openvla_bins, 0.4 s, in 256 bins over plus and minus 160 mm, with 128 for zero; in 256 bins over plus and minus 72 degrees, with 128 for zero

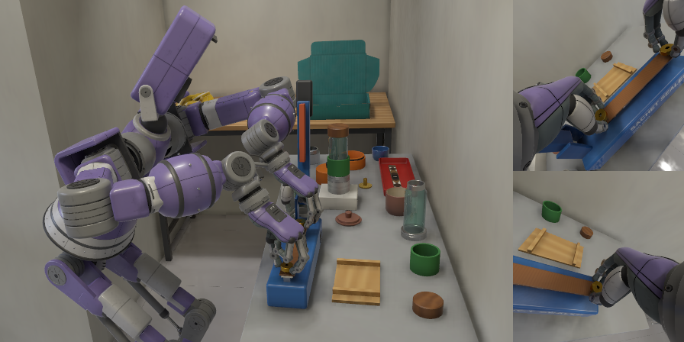R 64 192 1101, 6 93 37, 85 15 -50, 24, tips 15 26 125, 24 65 126, 5 65 125, -10 42 57. L 106 119 1283, 6 93 36, -89 -12 45, 25, tips 15 -27 125, 24 -67 126, 7 -66 126, -9 -42 57. Base. Camera 682, -6 -93 -37

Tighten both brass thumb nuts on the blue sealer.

127 128 128 123 60 101 77 128 128 128 128 129 128 128 130 128 128 127 132 128 128 128 124 61 101 78 128 129 128 128 128 128 128 128 128 128 129 132 128 128 128
